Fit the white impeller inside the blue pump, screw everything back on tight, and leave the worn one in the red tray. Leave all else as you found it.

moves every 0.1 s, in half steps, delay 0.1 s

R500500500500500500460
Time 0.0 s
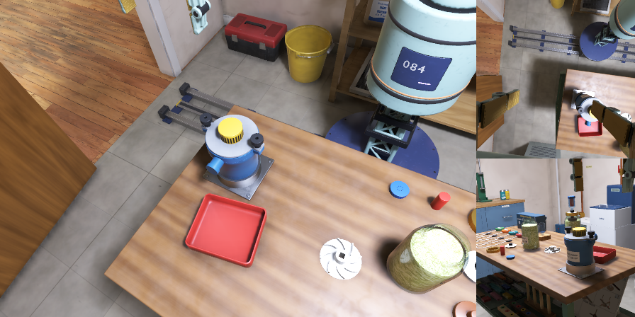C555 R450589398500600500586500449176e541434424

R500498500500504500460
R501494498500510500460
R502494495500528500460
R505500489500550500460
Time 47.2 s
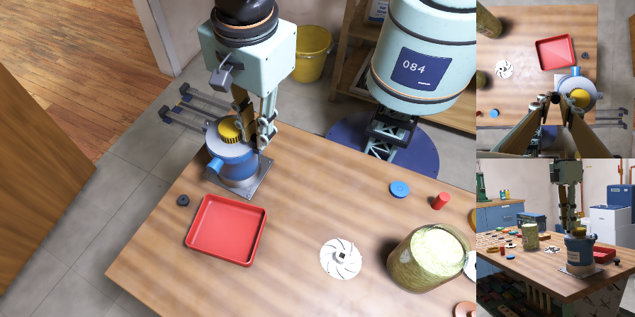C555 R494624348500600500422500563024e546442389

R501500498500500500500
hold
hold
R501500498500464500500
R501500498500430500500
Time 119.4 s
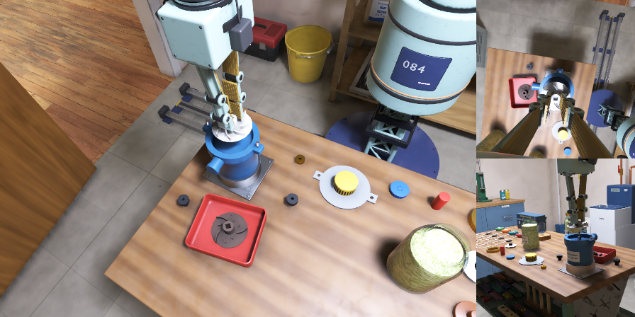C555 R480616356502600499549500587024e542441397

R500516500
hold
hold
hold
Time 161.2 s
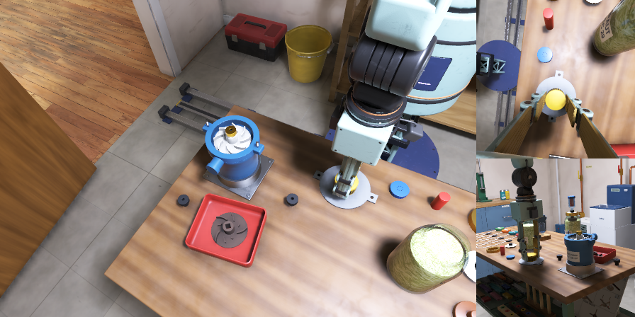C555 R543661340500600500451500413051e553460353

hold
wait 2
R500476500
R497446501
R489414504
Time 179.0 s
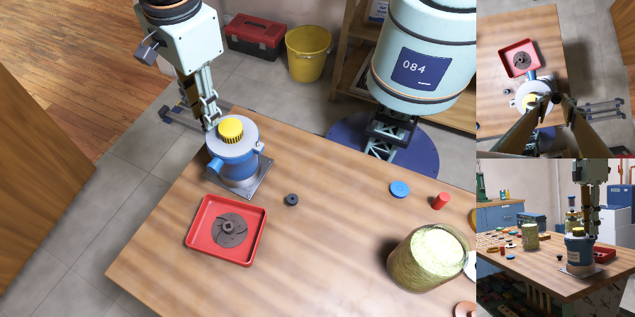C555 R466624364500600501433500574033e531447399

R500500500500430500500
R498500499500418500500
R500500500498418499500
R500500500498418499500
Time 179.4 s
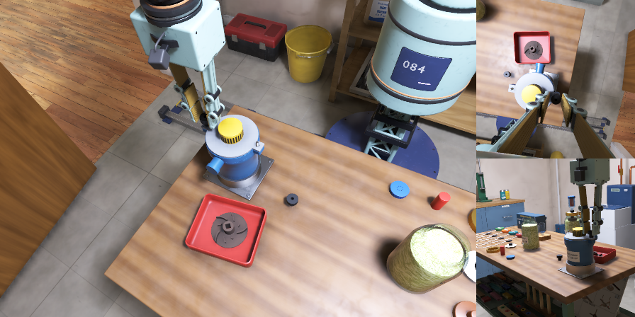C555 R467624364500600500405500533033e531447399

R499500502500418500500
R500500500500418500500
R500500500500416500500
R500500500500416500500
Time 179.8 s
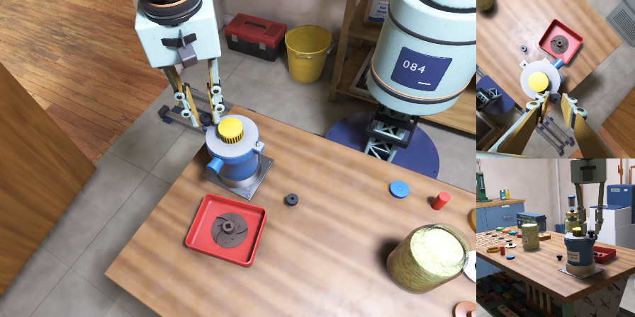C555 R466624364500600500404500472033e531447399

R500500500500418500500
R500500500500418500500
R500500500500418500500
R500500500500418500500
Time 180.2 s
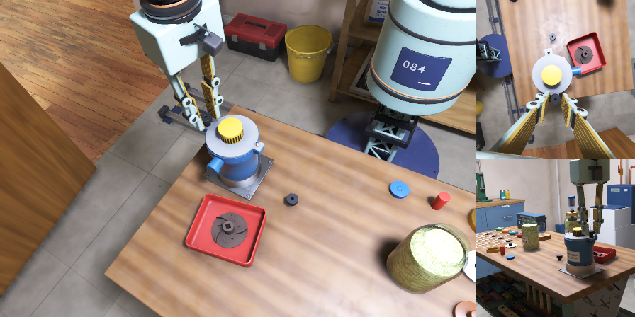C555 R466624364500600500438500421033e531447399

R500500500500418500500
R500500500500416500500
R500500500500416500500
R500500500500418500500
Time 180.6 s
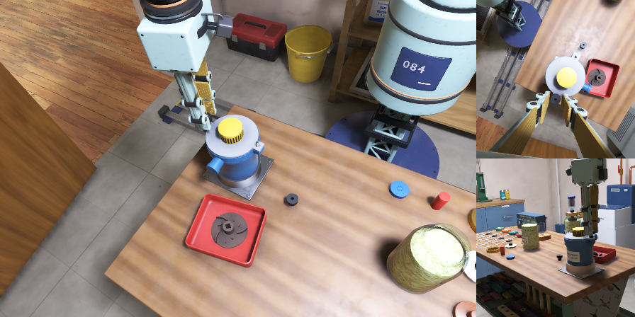C555 R466624364500600500495500400033e531447399

R500500500500418500500
R500500500500418500500
R500502500500418500500
R500500500500418500500
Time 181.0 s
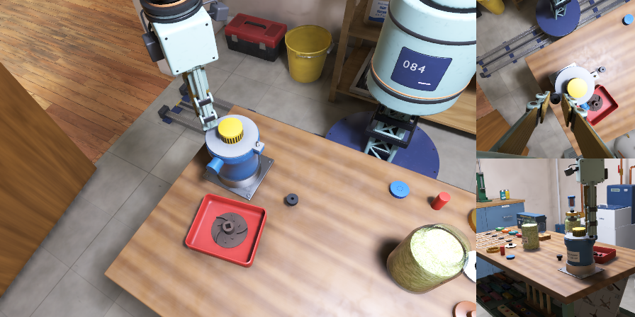C555 R466624364500600500554500416033e531447399

R500498500500418500500
R500500500500418500500
R500502500500418500500
R500500500500416500500
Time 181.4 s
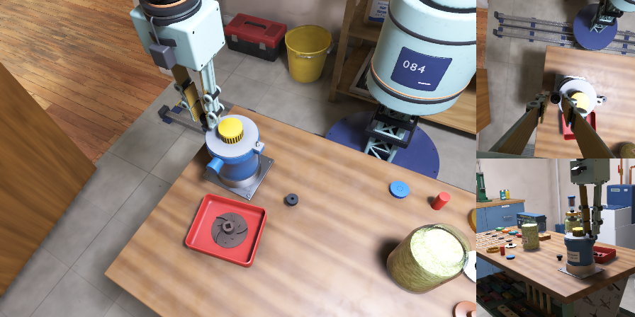C555 R466624364500600500593500462033e531447399

R500500500500416500500
R500500500500418500500
R500500500500418500500
R500500500500418500500
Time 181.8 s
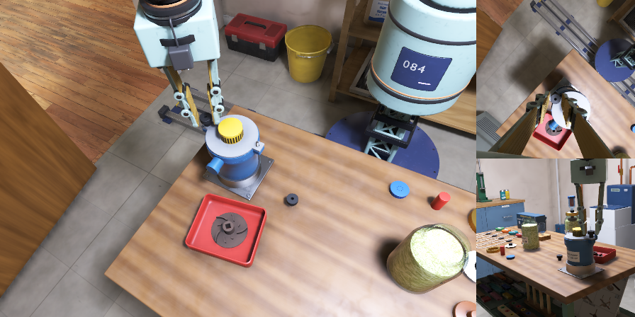C555 R466624364500600500597500523033e531447399

R500500500500418500500
R500500500500418500500
R500500500500418500500
R500500500500416500500
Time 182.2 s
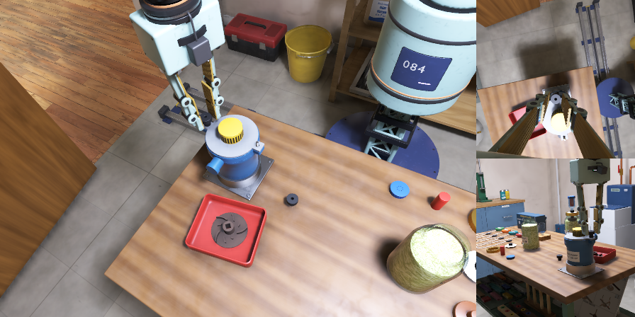C555 R466624364500600500566500575033e531447399

R500500500500418500500
R500500500500418500500
R500500500500418500500
R500500500500416500500
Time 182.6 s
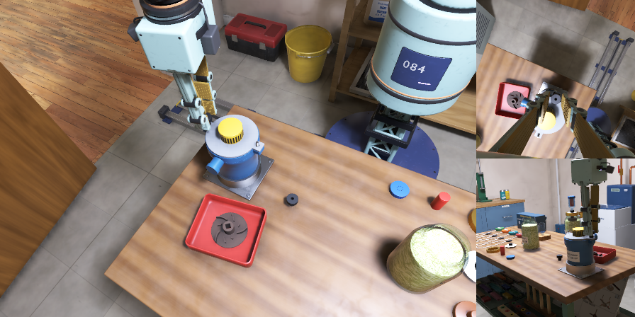C555 R466624364500600500510500599033e531447399

R500500500500432500467
R500500500500466500500
hold
hold
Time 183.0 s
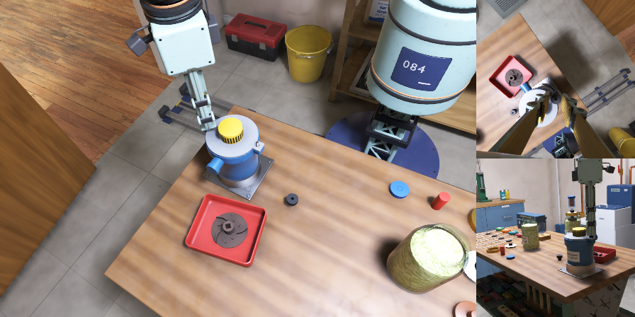C555 R466624364500600500471500596027e531447399

hold
hold
hold
hold
R500500500498534499500
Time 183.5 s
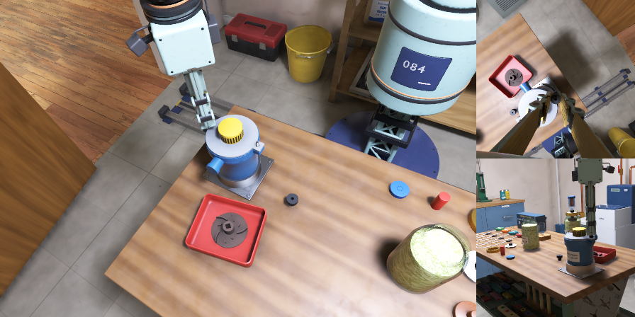C555 R466624364500600500472499596026e531447399

R501500498498568499500
R501500498500582500500
R501500498500582500500
R500500500500584500500
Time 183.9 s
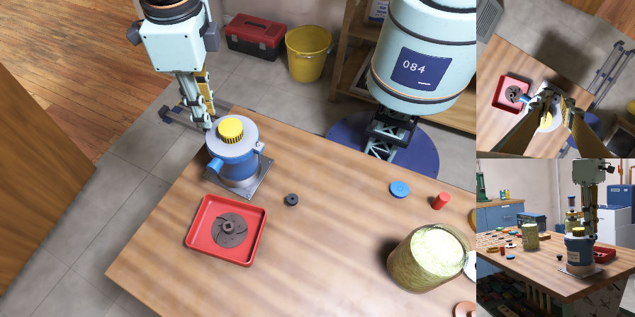C555 R466624364500600500526500596026e531447399

R500500500500584500500
R500500500500582500500
R501500498500582500500
R501500498500584500500
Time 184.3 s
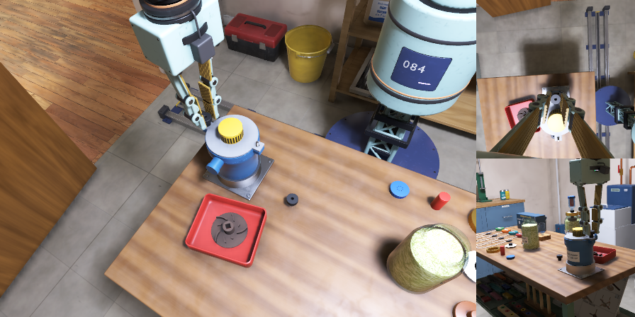C555 R466624364500600500577500563026e531447399

R501500498500584500500
R500500500500582500500
R500500500500582500500
R500500500500582500500
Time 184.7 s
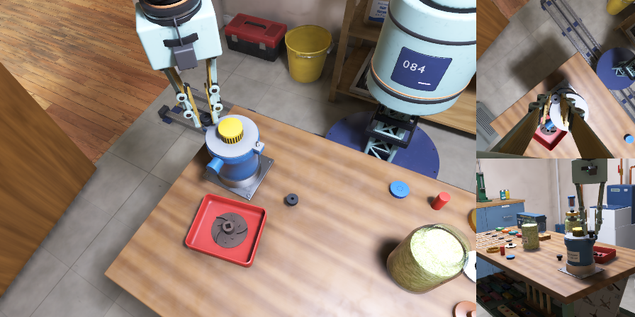C555 R466624364500600500600500507026e531447399

R501500498500584500500
R501500498500584500500
R501500498500582500500
R500500500500582500500
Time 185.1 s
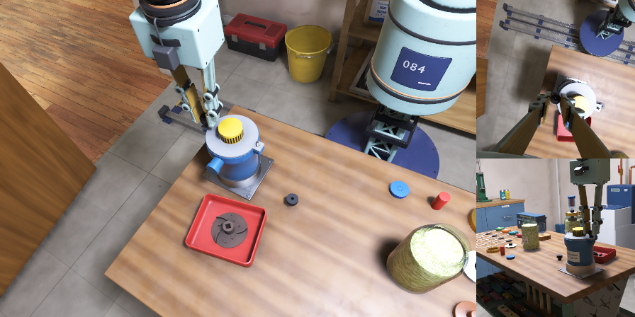C555 R466624364500600500585500447026e531447399

R500500500500584500500
R501500498500582500500
R501500498500582500500
R501500498500582500500
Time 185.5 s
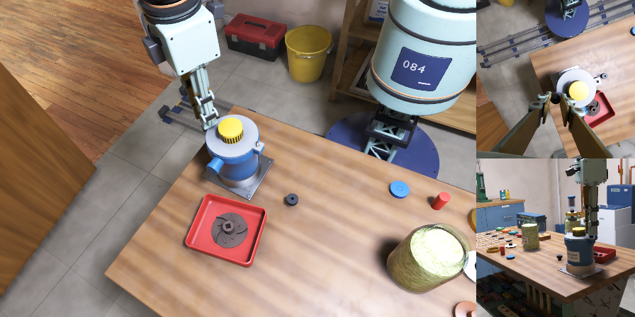C555 R466624364500600500539500408026e531447399

R501500498500584500500
R501500498500584500500
R501500498500582500500
R501500498500582500500
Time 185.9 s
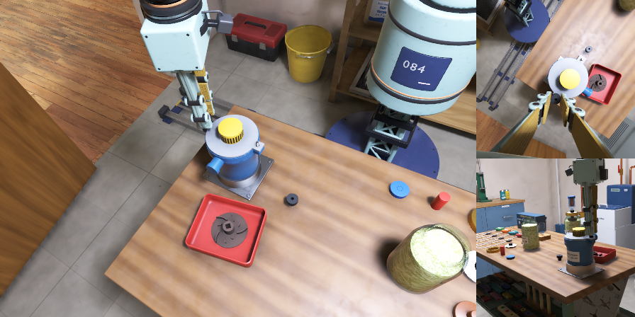C555 R466624364500600500478500402026e531447399

R501500498500582500500
R501500498500584500500
R501500498500582500500
R501500498500582500500
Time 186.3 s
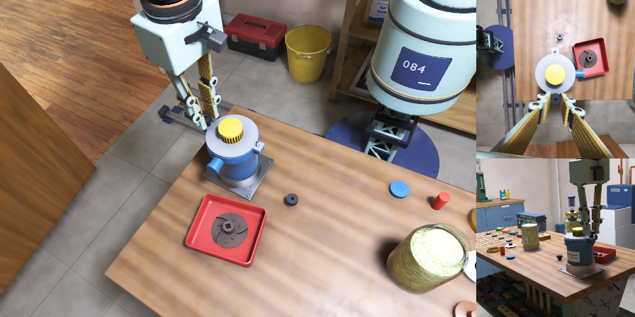C555 R466624364500600500426500433026e531447399

R501500498500582500500
R501500498500584500500
R501500498500582500500
R501500498498582499500
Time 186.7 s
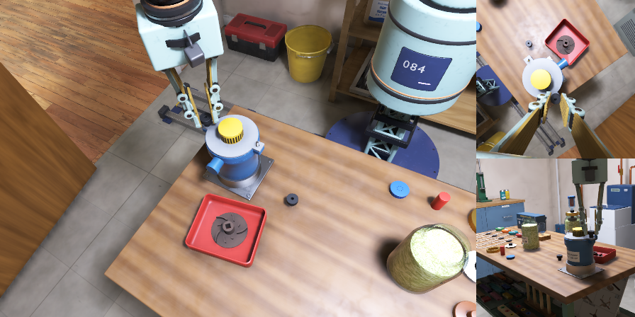C555 R466624364500600501401500489026e531447399

R501500498498582499500
R501500498498584499500
R501500498500582500500
R501500498500582500500
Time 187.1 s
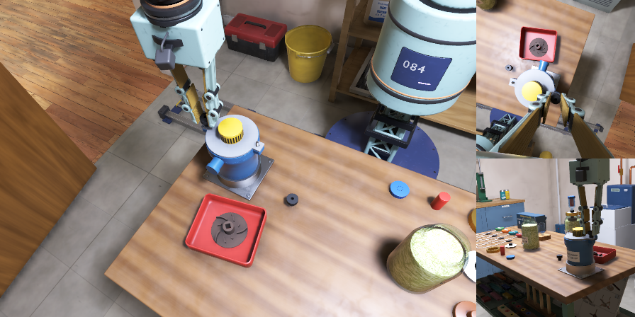C555 R466624364500600500412500548026e531447399

R501500498500572500510
R501500498500542500507
hold
hold
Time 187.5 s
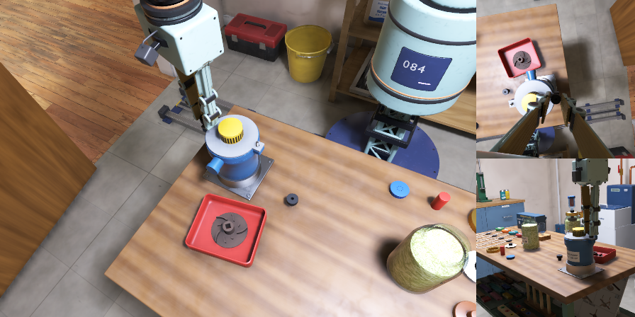C555 R467624364500600500434500575033e531447398

R500500500500488500500
R500500500500458500500
R500500500500430500500
R499500502500418500500
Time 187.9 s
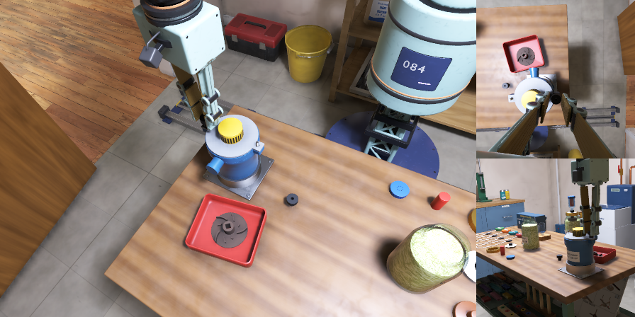C555 R467624364500600500416500554033e531447398

R499500502500418500500
R500500500500418500500
R501500498500418500500
R500500500500416500500
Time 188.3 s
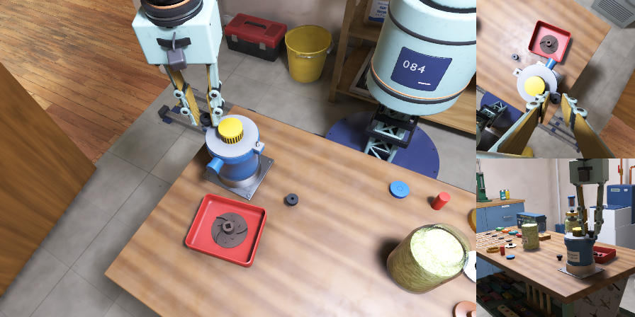C555 R467624364500600500400500495033e531447399

R500500500500416500500
R500500500501418498500
R500500500501418498500
R500500500500418500500
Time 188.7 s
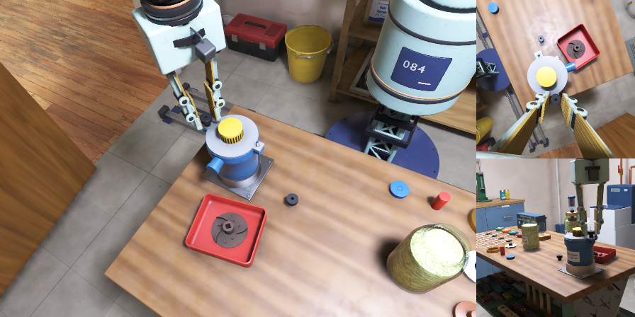C555 R466624364500600500422500438033e531447398

R500500500500418500500
R500500500500418500500
R498500499500418500500
R500500500500418500500
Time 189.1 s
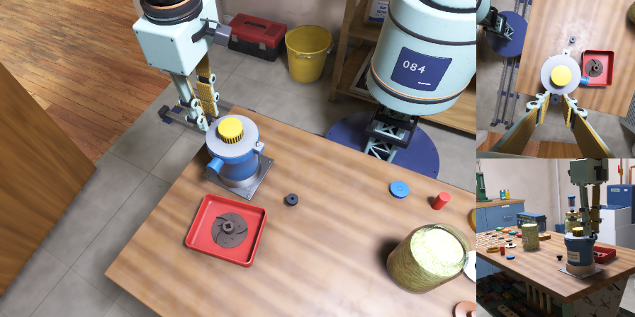C555 R466624364500600500472500404033e531447399

R500500500500418500500
R500500500500416500500
R500500500500416500500
R500500500500418500500
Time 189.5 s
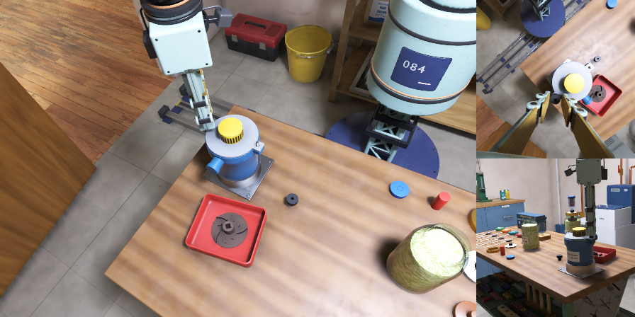C555 R466624364500600500533500406033e531447399

R500500500500418500500
R500500500500418500500
R500500500500418500500
R500500500500418500500
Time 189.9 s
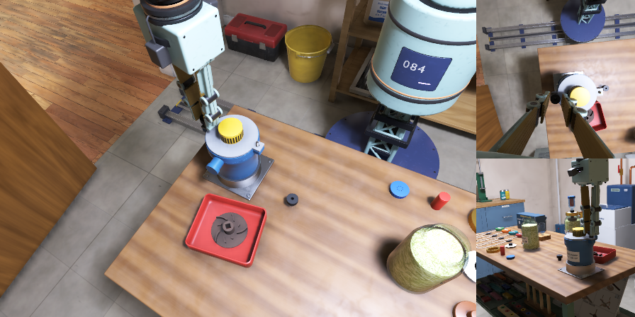C555 R466624364500600500582500442033e531447399

R500500500500418500500
R500500500500418500500
R500500500500416500500
R500500500500416500500
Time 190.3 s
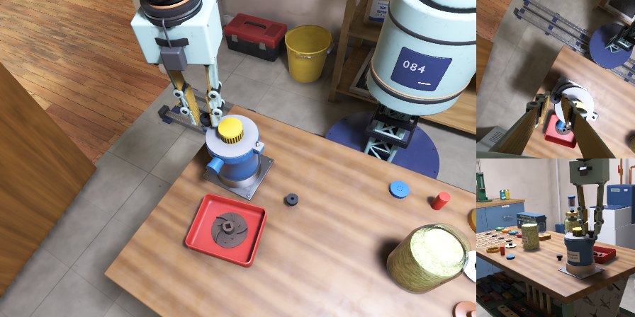C555 R466624364500600500600500500033e531447399

R500500500500418500500
R500500500500418500500
R500500500500418500500
R500500500500418500500
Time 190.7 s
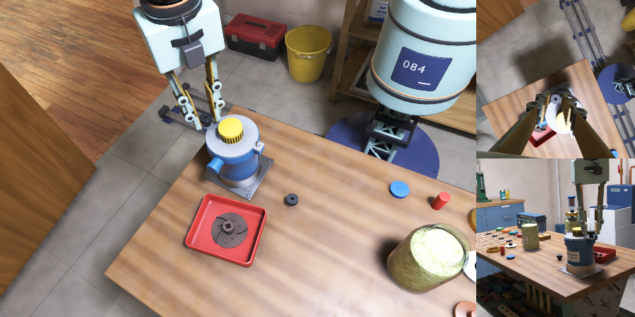C555 R466624364500600500581500558033e531447399

R500500500500418500500
R500500500500416500500
R500500500500416500500
R500500500500418500500
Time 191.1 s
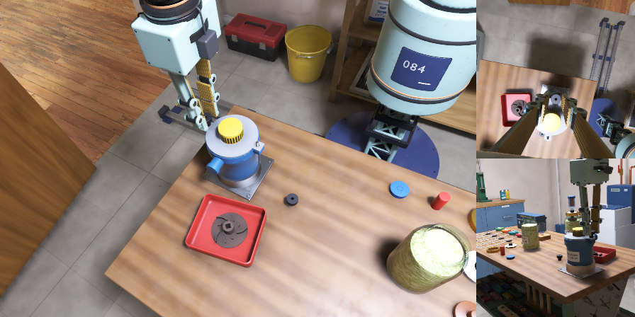C555 R466624364500600500532500595033e531447399

R500500500500418500500
R500500500500418500500
R500500500500434500467
R500500500500466500500
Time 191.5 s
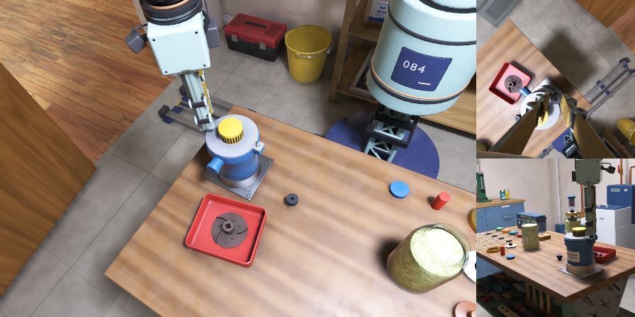C555 R466624364500600500476500597033e531447399

hold
hold
hold
hold
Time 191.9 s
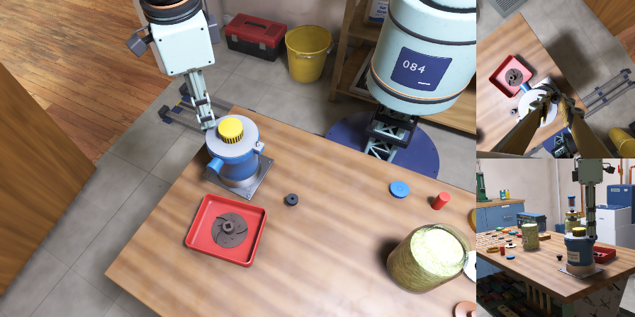C555 R466624364500600500472500596024e531447399

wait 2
R501500498500534500500
R501500498500568500500
R501500498500584500500
R500500500500584500500
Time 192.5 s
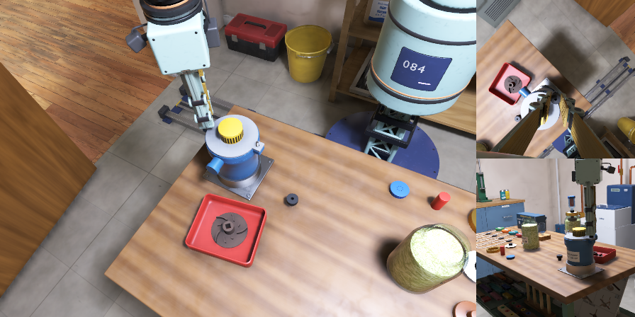C555 R466624364500600500503500600024e531447399

R500500500500584500500
R500500500500584500500
R501500498500584500500
R500500500500584500500
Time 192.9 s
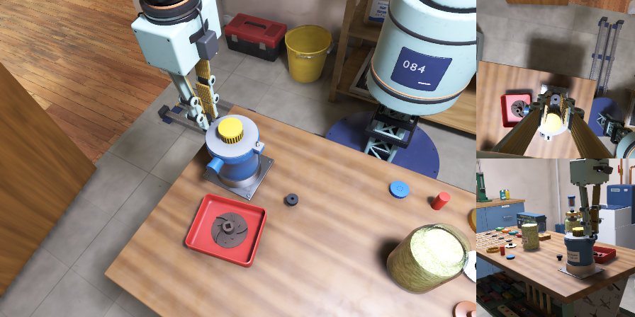C555 R466624364500600500561500579024e531447399

R500500500500582500500
R500500500500582500500
R500500500500582500500
R500500500500582500500
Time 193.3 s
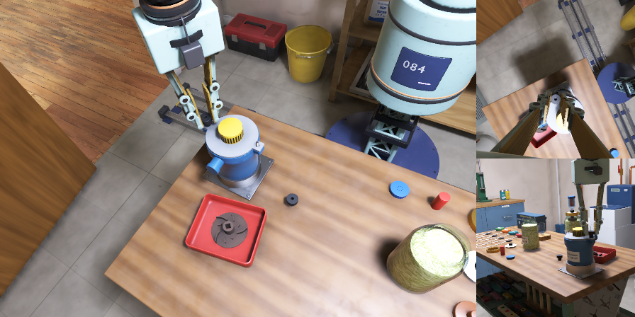C555 R466624364500600500596500529024e531447399

R500500500500584500500
R500500500500584500500
R500500500500582500500
R502500501502582501500
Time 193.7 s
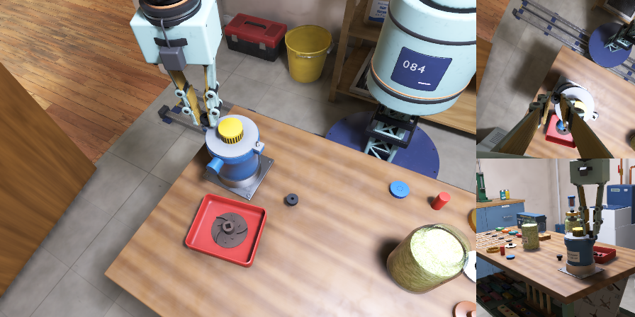C555 R466624364500600500595499468024e531447399

R502500501502582501500
R503500499500582500500
R500500500500582500500
R503500499500584500500
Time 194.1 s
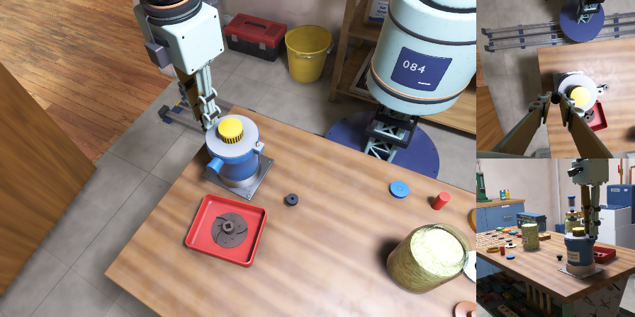C555 R466624364500600500559500419024e531447399

R501500498500584500500
R503500499500582500500
R501500498500582500500
R501500498500582500500
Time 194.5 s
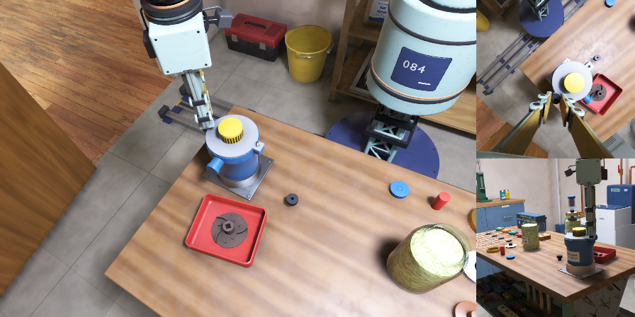C555 R466624364500600500501500400024e531447399

R501500498500582500500
R501500498500582500500
R501500498498584499500
R501500498498584499500
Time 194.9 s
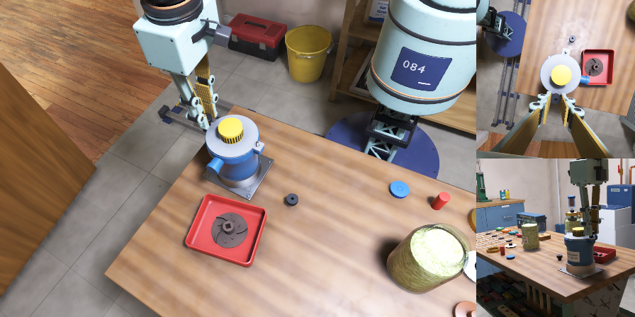C555 R466624364500600500443500418024e531447399

R501500498498582499500
R501500498500582500500
R501500498500582500500
R501500498500582500500
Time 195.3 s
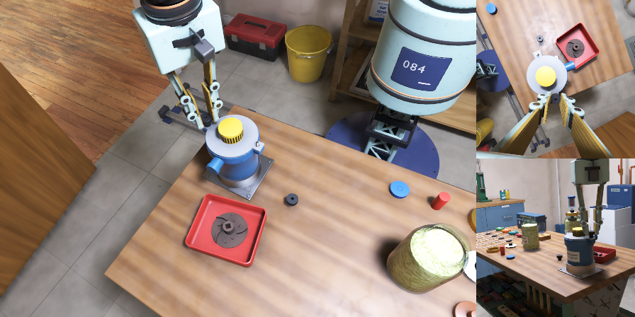C555 R466624364500600500406500466024e531447398

R501500498498582499500
R501500498500582500500
R501500498500582500500
R501500498500584500500
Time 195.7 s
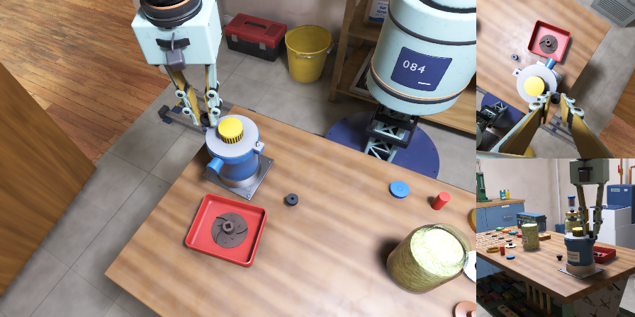C555 R466624364500600501404500526024e531447398

R501500498499584502500
R501500498499572502510
R501500498500542500509
hold
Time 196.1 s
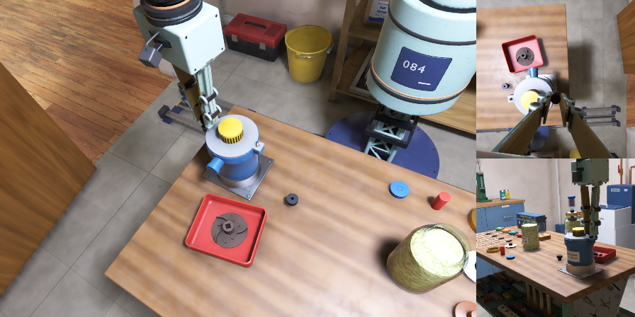C555 R466624364500600500432500573025e531447398

hold
R500500500500488500500
R500500500500458500500
R500500500500430500500
